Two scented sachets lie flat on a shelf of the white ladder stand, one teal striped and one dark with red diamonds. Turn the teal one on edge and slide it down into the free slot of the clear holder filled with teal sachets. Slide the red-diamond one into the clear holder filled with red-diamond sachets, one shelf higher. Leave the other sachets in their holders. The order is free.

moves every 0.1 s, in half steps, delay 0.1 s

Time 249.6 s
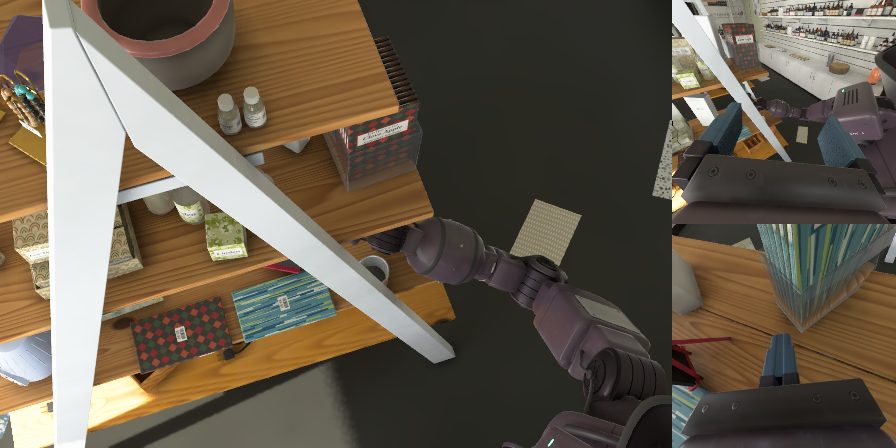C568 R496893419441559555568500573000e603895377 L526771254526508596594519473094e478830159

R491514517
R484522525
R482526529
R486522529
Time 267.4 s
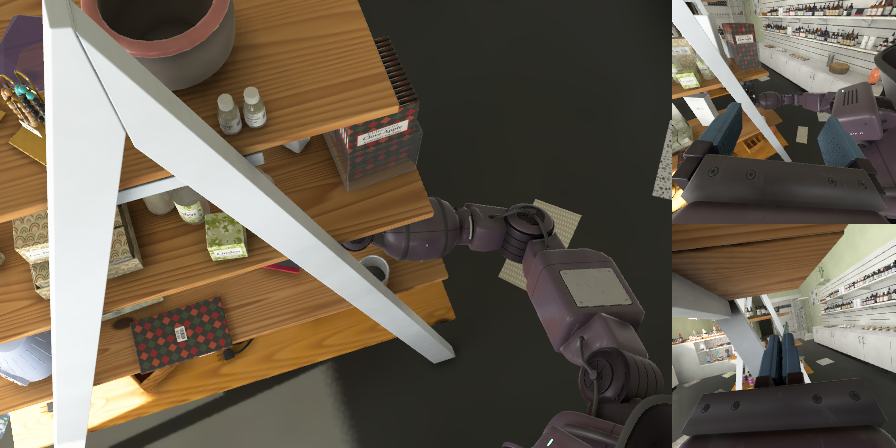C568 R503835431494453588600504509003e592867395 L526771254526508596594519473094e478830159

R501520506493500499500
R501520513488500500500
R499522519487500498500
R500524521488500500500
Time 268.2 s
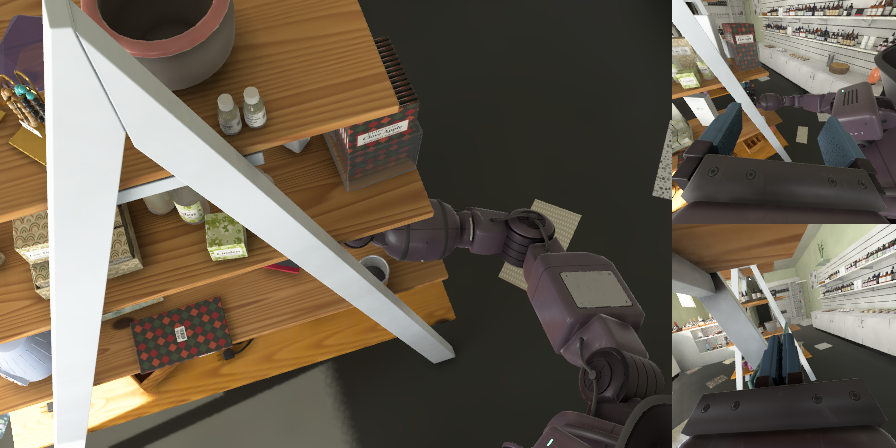C568 R504845436494466594599506509003e593870393 L526771254526508596594519473094e478830159

R502532508
R500526504
R498526501
R497526499
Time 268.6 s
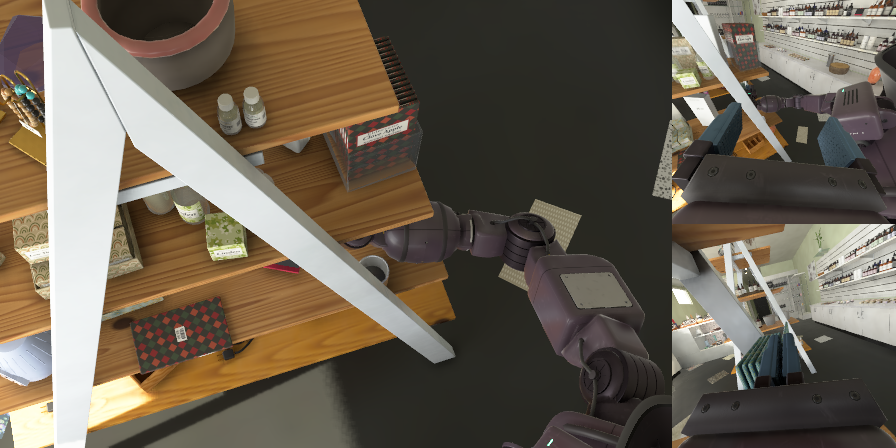C568 R504853438494469595599508509003e594872392 L526771254526508596594519473094e478830159

R498524501
R498514501
hold
hold
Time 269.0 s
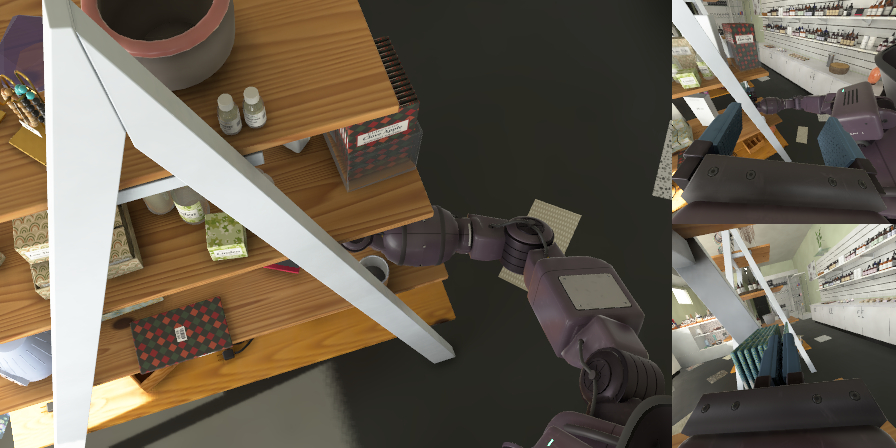C568 R504857438494469595599508509003e594874391 L526771254526508596594519473094e478830159

hold
R500504500498500501510
hold
R500504500500500500500
hold
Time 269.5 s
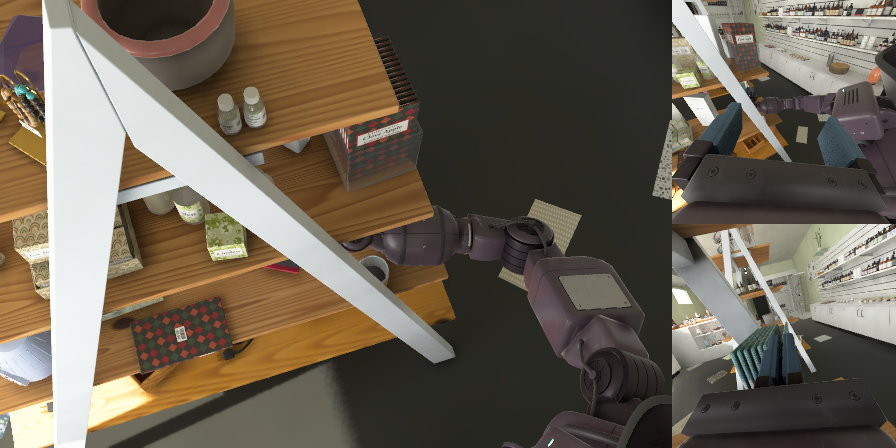C568 R504857438494469595599508508003e594874391 L526771254526508596594519473094e478830159

hold
hold
hold
hold
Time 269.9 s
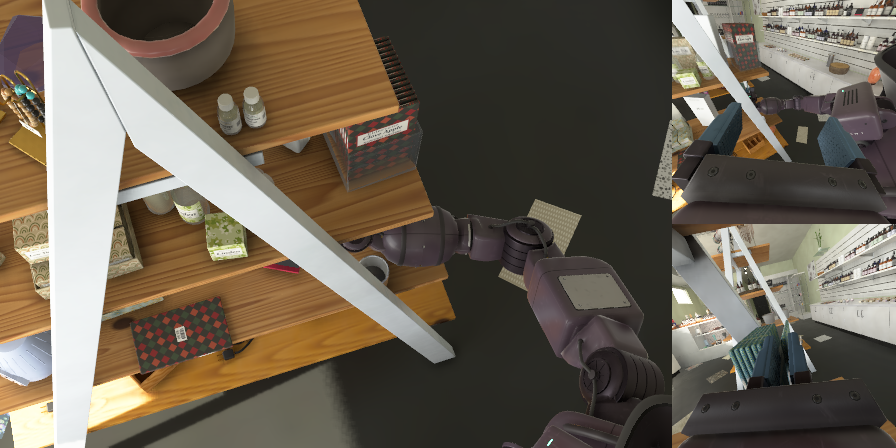C568 R504857438494469595599508509013e594874391 L526771254526508596594519473094e478830159

hold
hold
hold
hold
hold
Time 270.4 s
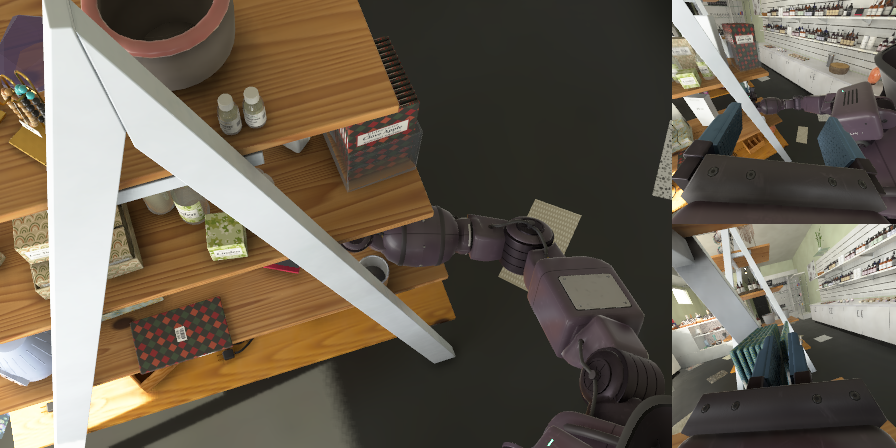C568 R504857438494469595599508509013e594874391 L526771254526508596594519473094e478830159

R497500499
hold
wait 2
R502494483
R505488468
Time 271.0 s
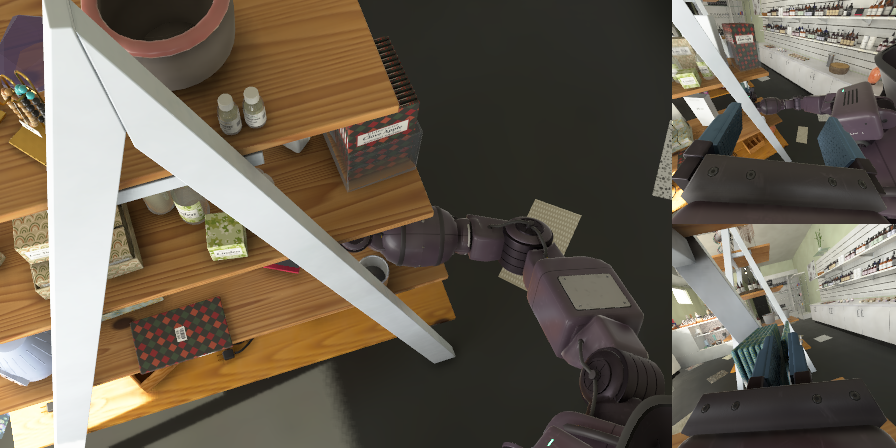C568 R504857438494469595599508509013e593874391 L526771254526508596594519473094e478830159

R514482469
R528478484500500500516
R553476500501498502500
R576476505502494503500
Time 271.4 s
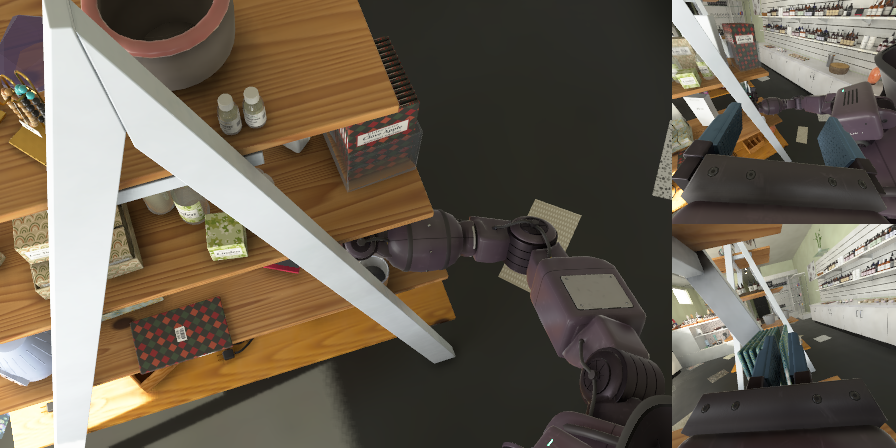C568 R507854433494469595599508509013e597874392 L526771254527508596594519472094e478830159

R593484498505486509500
R595492481506478515500
R577504449507476521500e601484504
R554510421508476526500
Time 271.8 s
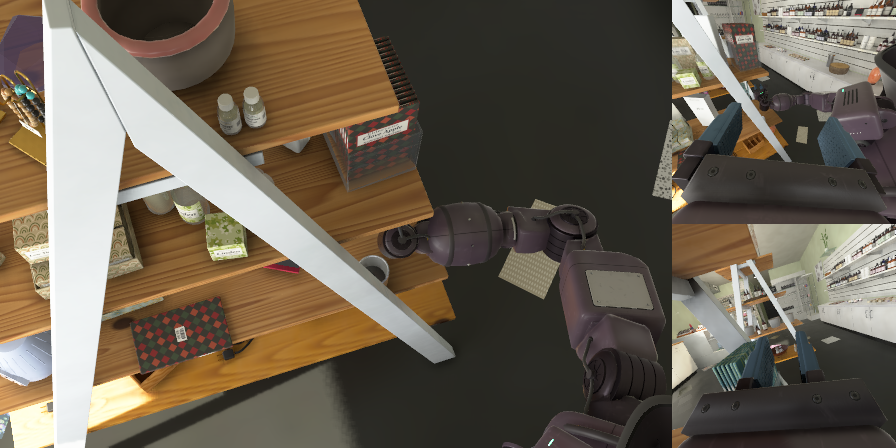C568 R526850432487466593597514519029e618870396 L526771254526508596594519473094e478830159

R537516403507476528500
R526520396505476529500
R517520392505478529500
R508520389503478530500
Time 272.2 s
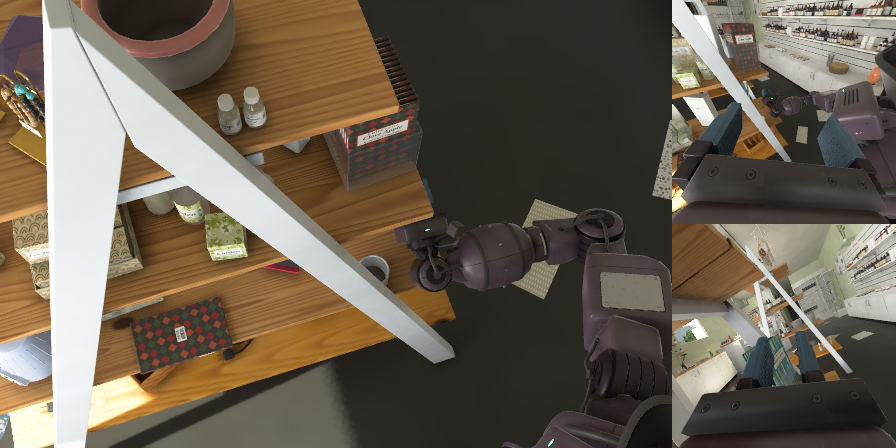C568 R535853413478459588588531537029e630873394 L526771254527508596594519472094e478830159

R502520391501478530500e485552469
R498522391501480530500e477554467
R490522390499480531500e466560460
R483522390495478532500e456564451
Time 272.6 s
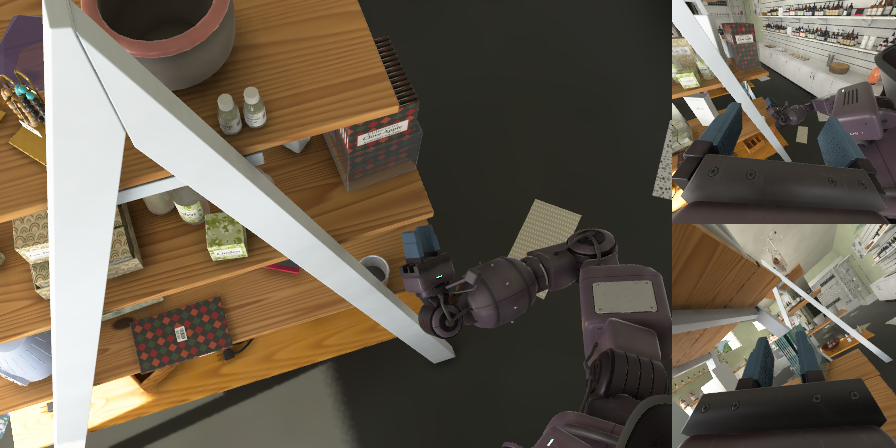C568 R537857390474453584572548550029e628884387 L526771254526508596594519473094e478830159

R475524395493480532500e448568442
R465526398490480531500e448582417
R454526404487480530500e440578410
R446526409485482529500e428560419
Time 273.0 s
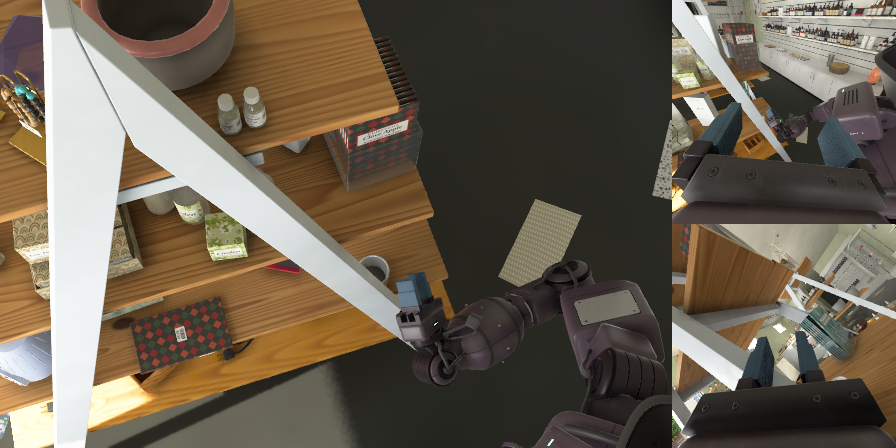C568 R533862367472452583551566555029e619899373 L526771254526508596594519473094e478830159

R431524420482484529500e416540428
R423526429480486525500e411530429
R413526439478488522500e409522430
R406528448477488520500e410512431
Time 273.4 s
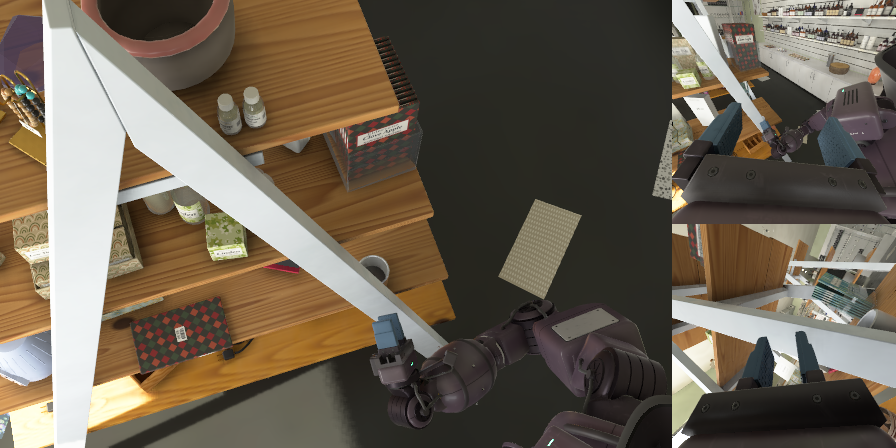C568 R520867349472457586529582550029e602910357 L526771254526508596594519473094e478830159

R400524458476490518500e410502434
R400524465474492515500e412494438
R396524472475494512500
R395524477476496511500
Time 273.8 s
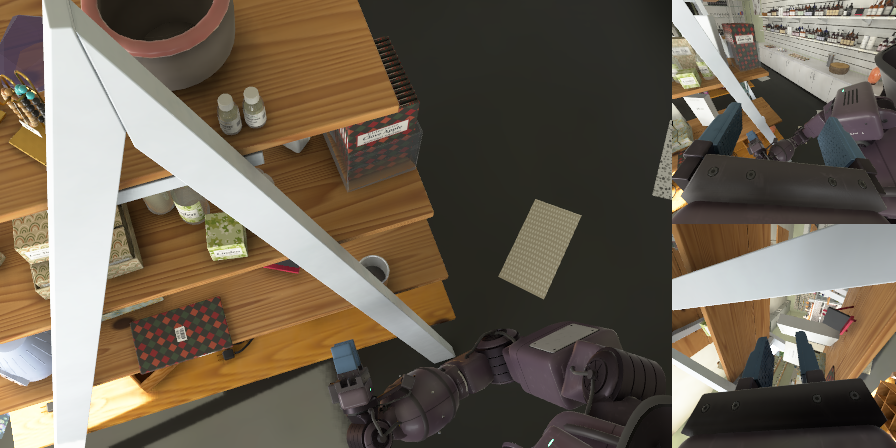C568 R499873339471469591514592536029e583911342 L526771254526508596594519473094e478830159

R392524481475496509500
R392524483475496509500
R393524485477496508500
R394522487478496506500
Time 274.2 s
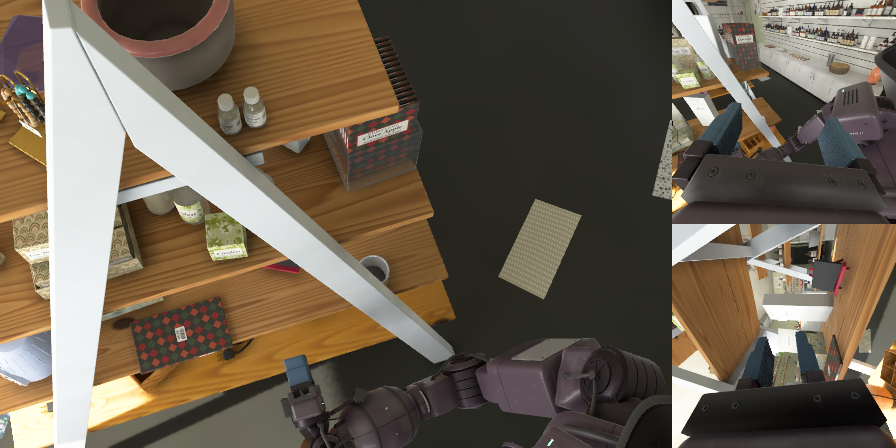C568 R476878334471483594506598519029e565905328 L526771254526508596594519473094e478830159

R400520490478496506500
R411518493480498505500
R434516496485498502500
R455510498489498501500
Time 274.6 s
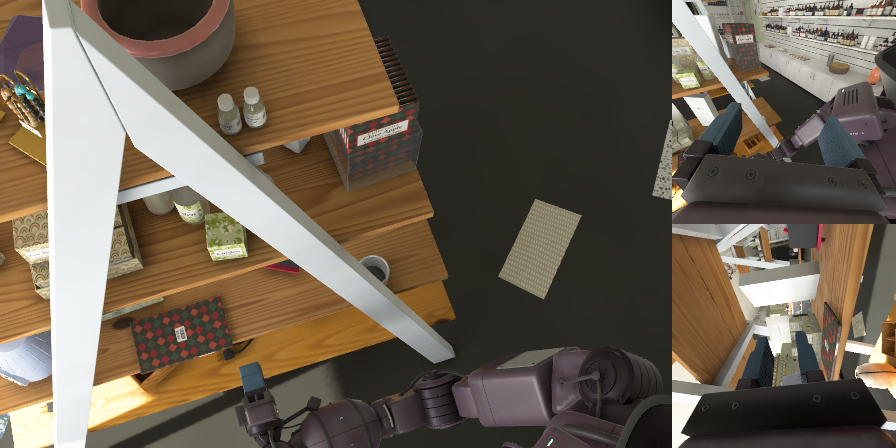C568 R454882330470496595501600505029e549894317 L526771254526508596594519473094e478830159

R478506501
hold
hold
hold
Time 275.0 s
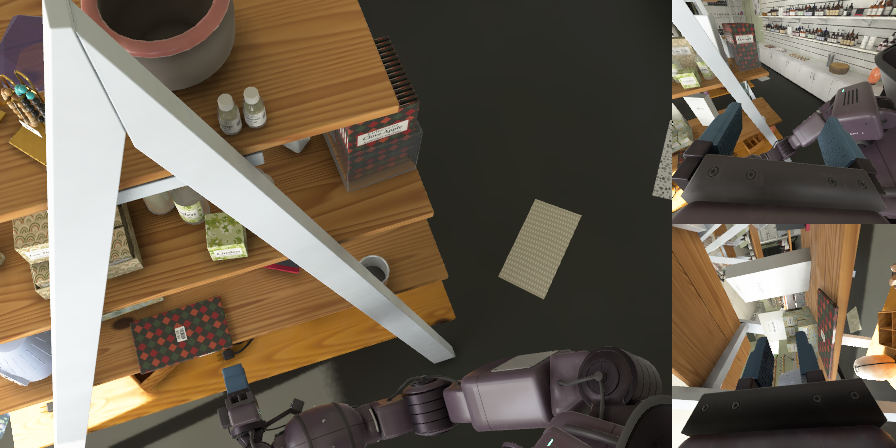C568 R448883330469500595500600500029e544889314 L526771254526508596594519473094e478830159

hold
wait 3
R497520511
R496542521
R493558527
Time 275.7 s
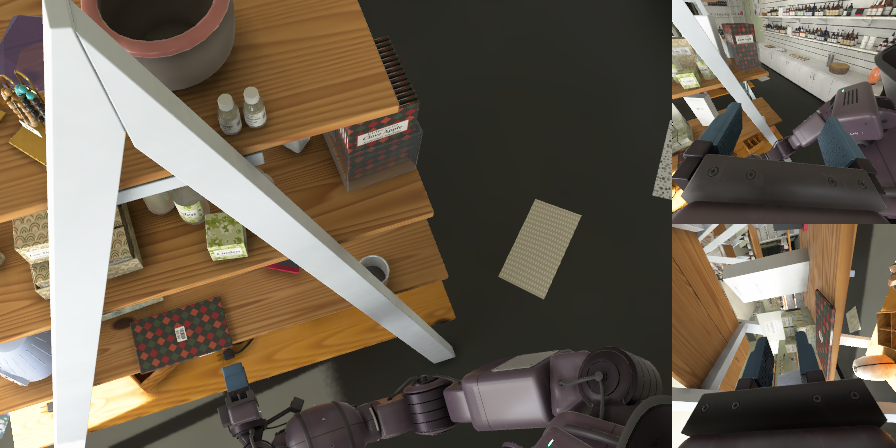C568 R448886331469500595500600500029e545889314 L526771254526508596594519473094e478830159

R491562528498498501500
R492560530
R493556532
R492540530
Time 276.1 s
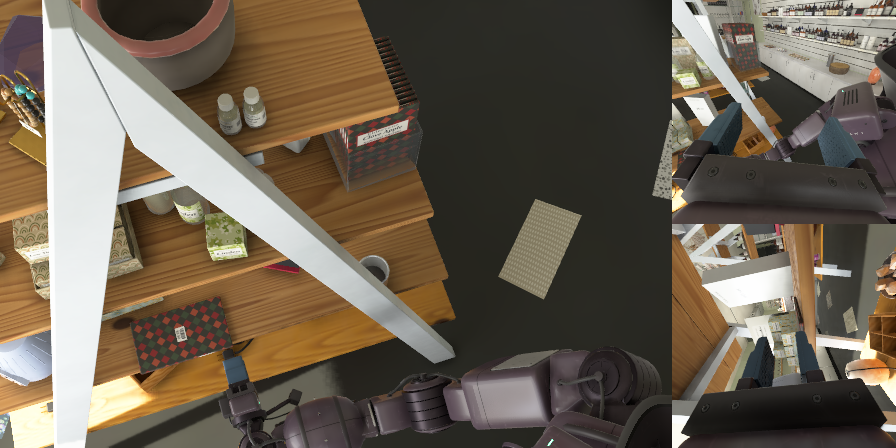C568 R446899337468500595499600500029e544889315 L526771254526508596594519473094e478830159

R493524527
R494512529
R492506530
R491502528
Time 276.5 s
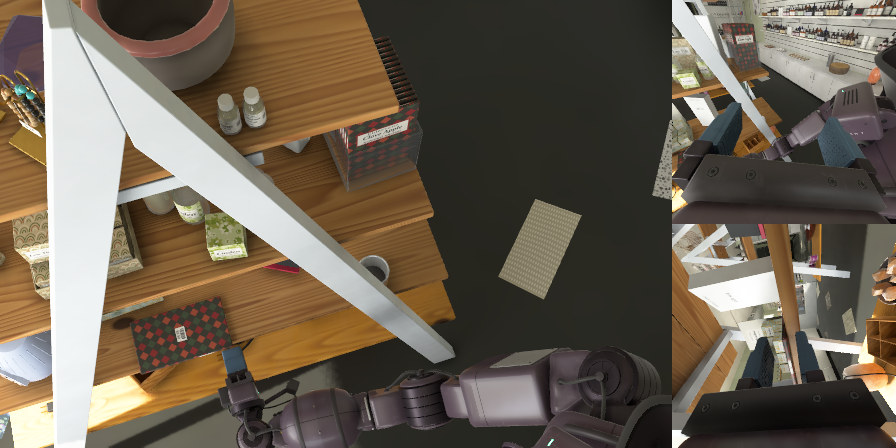C568 R444904344468500595500600500029e543887317 L526771254526508596594519473094e478830159

R492502526
R496500516
hold
R499500505500500500470
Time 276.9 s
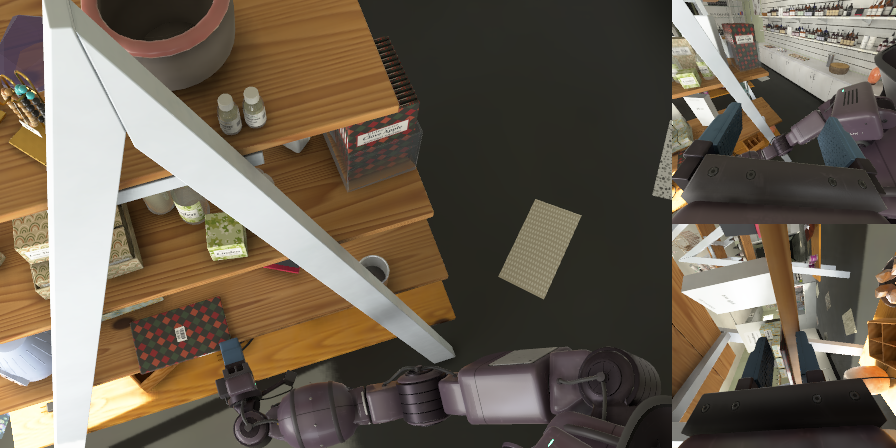C568 R443904347468501595500600499030e541885318 L526771253526508596594519473094e478830159

hold
hold
hold
hold
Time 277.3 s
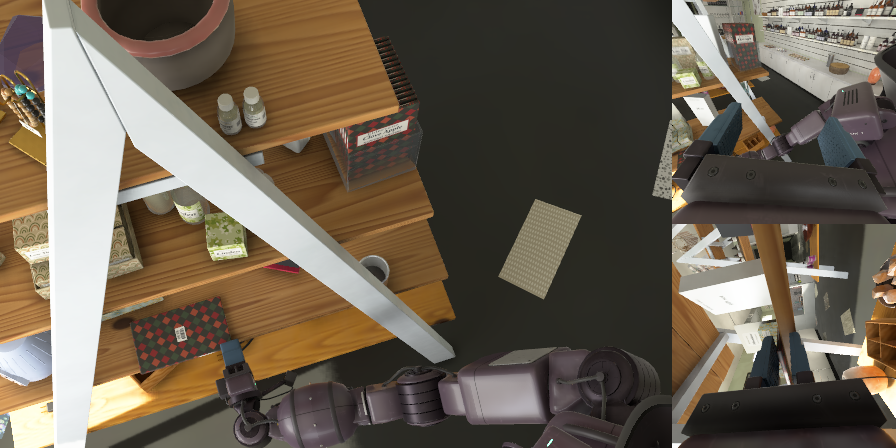C568 R443905347469501595500600499011e541885318 L526771254526508596594519473094e478830159

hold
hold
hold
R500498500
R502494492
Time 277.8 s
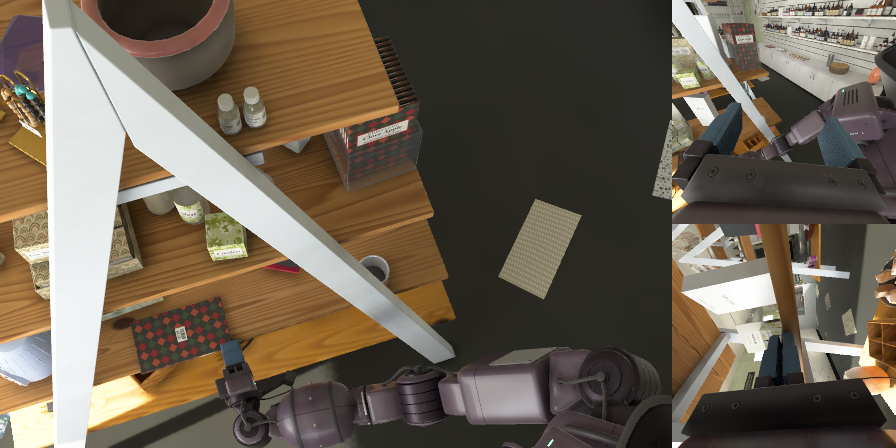C568 R443904347469501595500600499003e541885318 L526771254526508596594519473094e478830159

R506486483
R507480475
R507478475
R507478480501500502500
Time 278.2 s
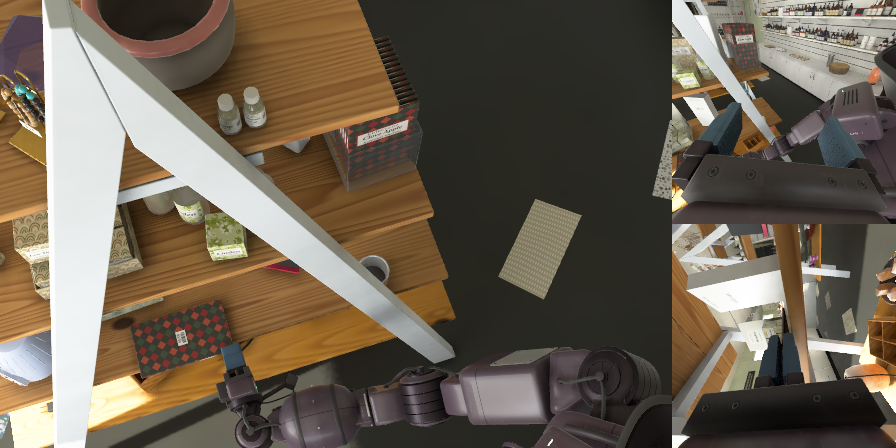C568 R444901344468501595500600499004e543887318 L526771254526508596594519473094e478830159

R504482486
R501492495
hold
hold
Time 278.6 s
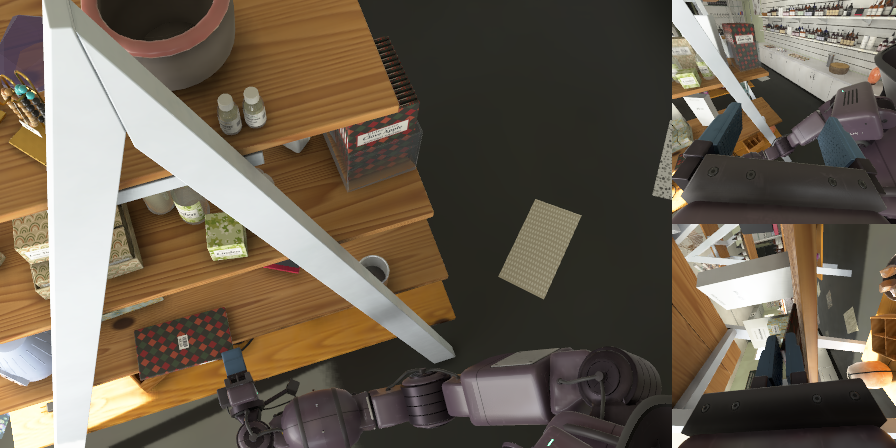C568 R445898341468500595499600499008e544888317 L526771254526508596594519473094e478830159

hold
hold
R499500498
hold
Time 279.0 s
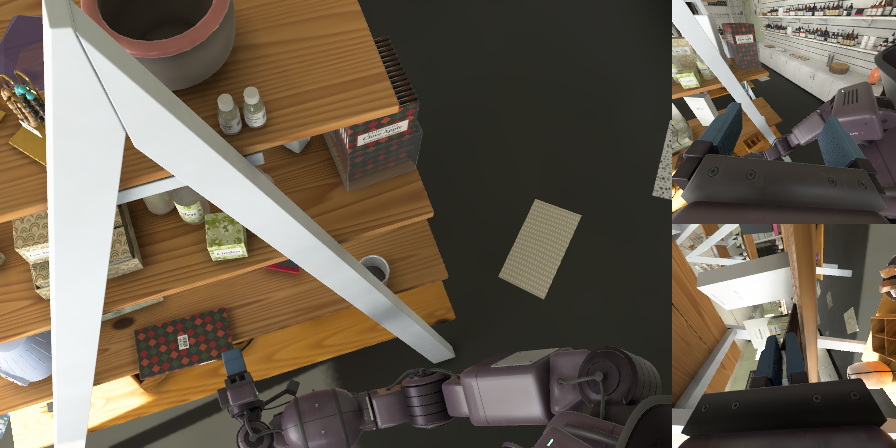C568 R445898341468500595499600499007e544888317 L526771254526508596594519473094e478830159

hold
hold
R506496478
R515490457
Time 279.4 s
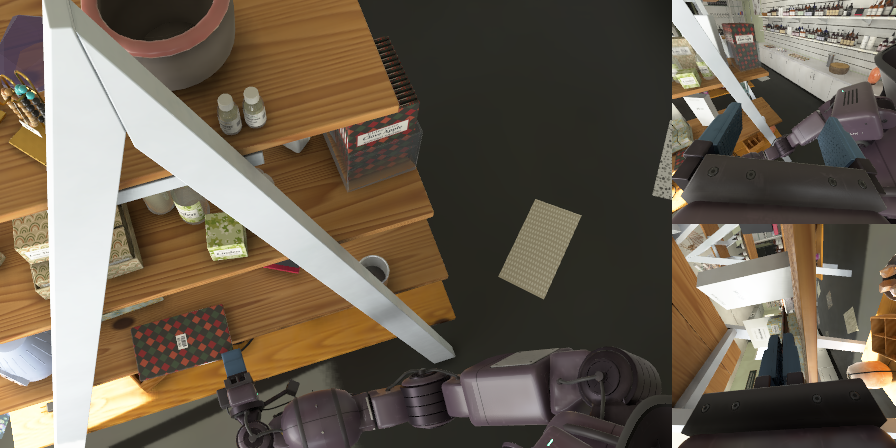C568 R445898341468500595499600499003e543888317 L526771254526508596594519473094e478830159

R522476441505496501500
R526458441513494502500
R530434455521490504500e528526521
R529414474527484507500
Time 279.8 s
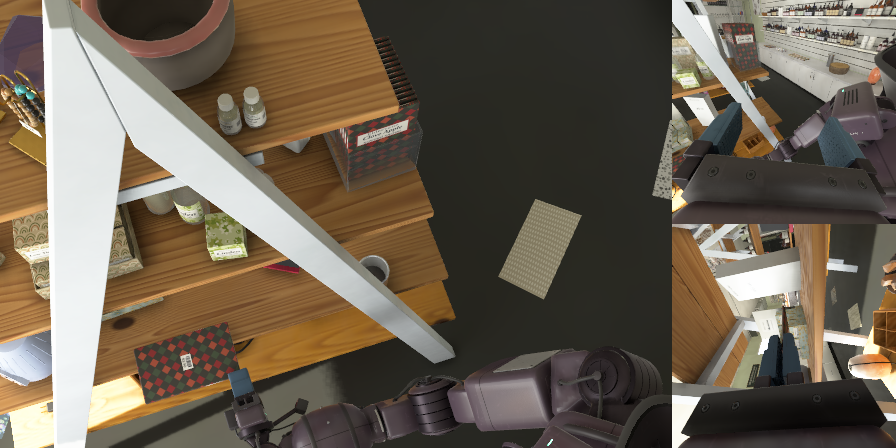C568 R450891329465495593498600505003e548892315 L526771254527508596594519472094e478830159

R533408488530482508500
R534406490533480509500
R534404492531478510500
R536404495530478508500
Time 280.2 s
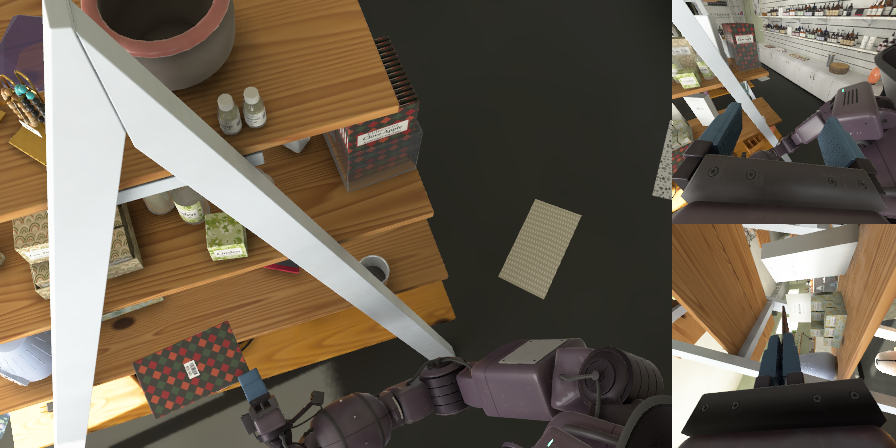C568 R457871326453473584490596525003e554897325 L526771254526508596594519473094e478830159

R536404495530478508500
R537406497528476509500e523490577
R538408499527476507500e522484579
R539406501526476506500e522478579
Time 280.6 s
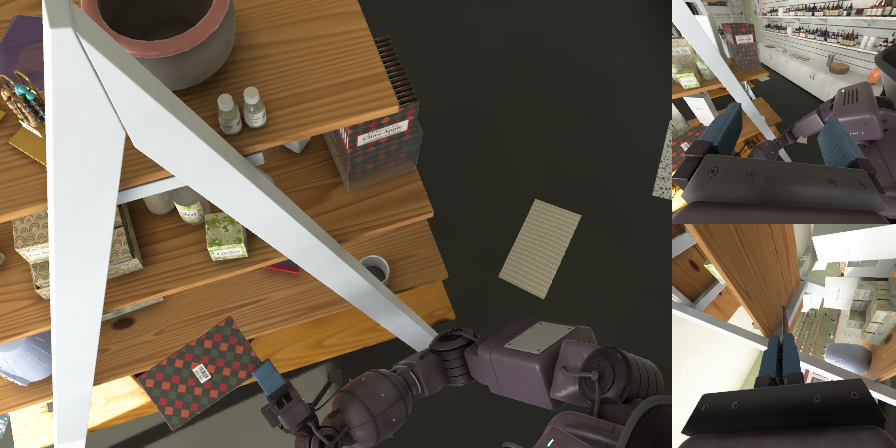C568 R466851325442454567478588541003e560898340 L526771254527508596594519473094e478830159

R540406502526474506500e522474579
R540404505527474503500e523466581
R541406507527474503500e523458581
R542404508526474501500e522450584
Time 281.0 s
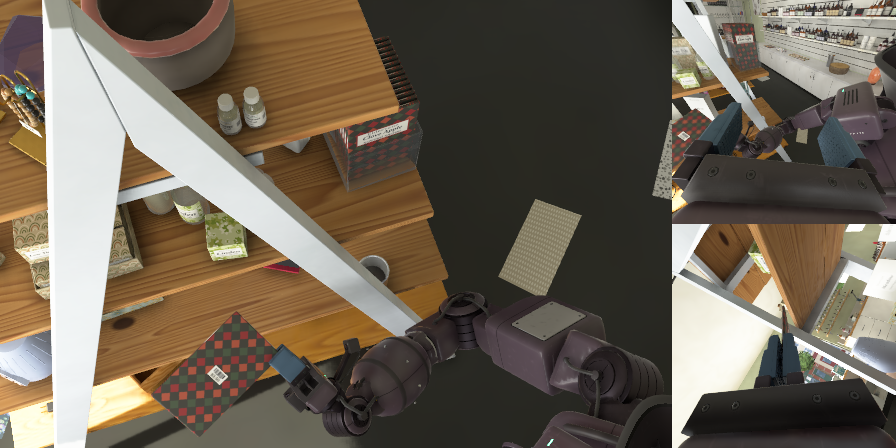C568 R474831326433441545467578552003e564892357 L526771254527508596594519473094e478830159

R543404510525476500500e524440587
R543404515527476499500
R545404514529476498500
R545404518528478496500e542404589
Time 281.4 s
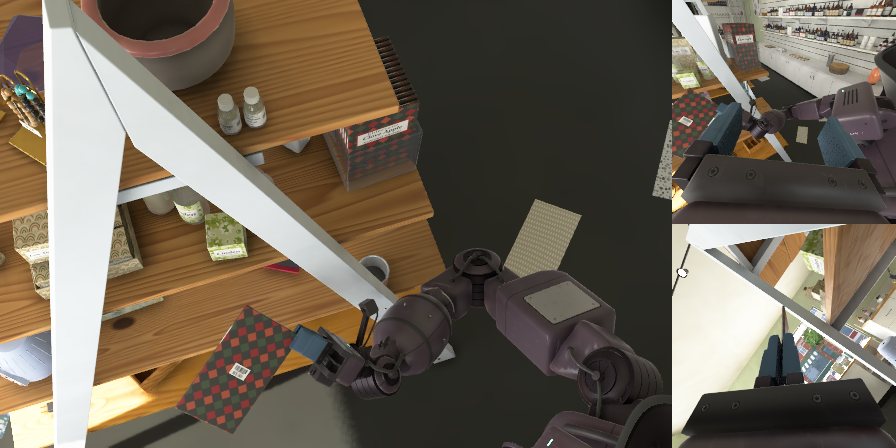C568 R484810329427435519456567560003e569879376 L526771254527508596594519473094e478830159

R544406521527478494500e549390587
R545406523528480493500e561380583
R547408526527482491500e574374573
R546408529527484491500e586370562
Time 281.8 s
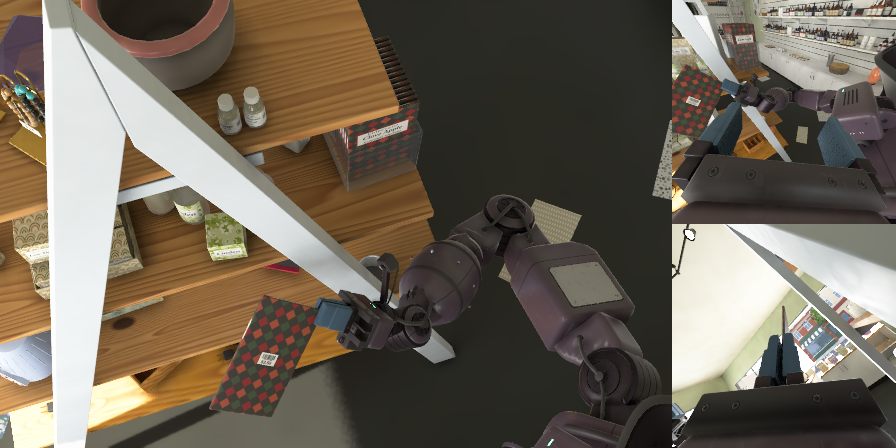C568 R493790333423437494449556565003e580857395 L526771254527508596594519473094e478830159

R548410532529486490500
R549414534530488488500
R550416539530490488500
R549418541530492488500
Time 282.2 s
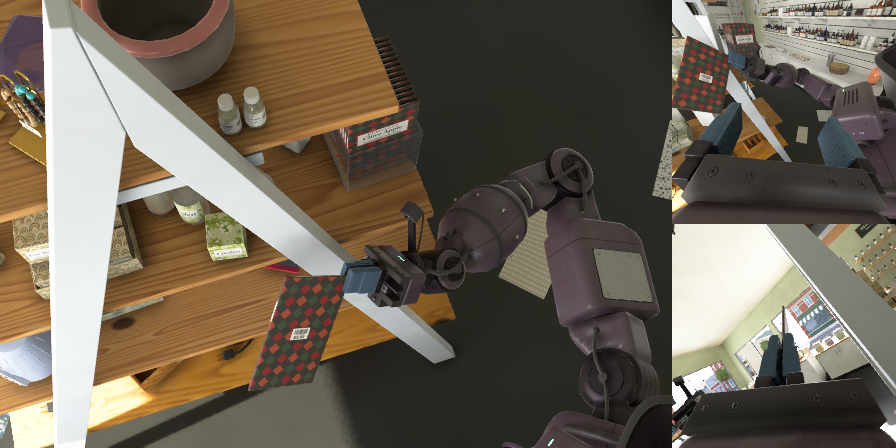C568 R503772340420447472446545571003e600828406 L526771254527508596594519473094e478830159

R551422545530494488500
R554424550530496488500
R556428553530500488500
R557430555530502488500
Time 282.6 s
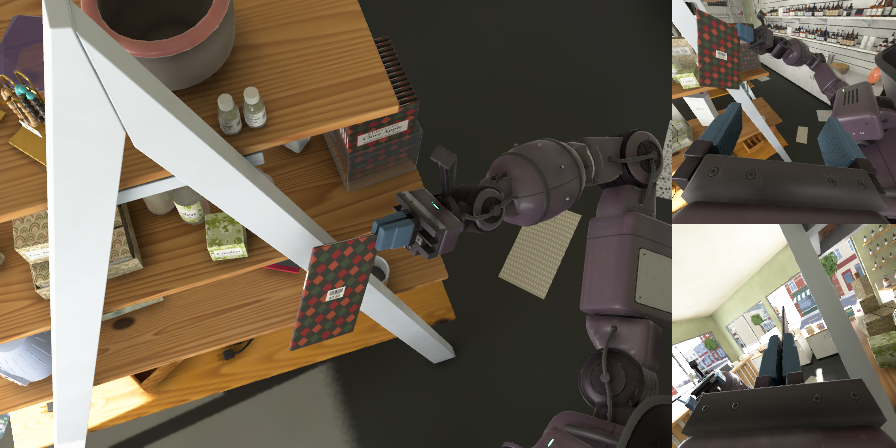C568 R514755351417463459446533578003e623807404 L526771254527508596594519472094e478830159

R559436559529502486500
R562444564529504486500
R562452568530506488500
R564454567528508489500
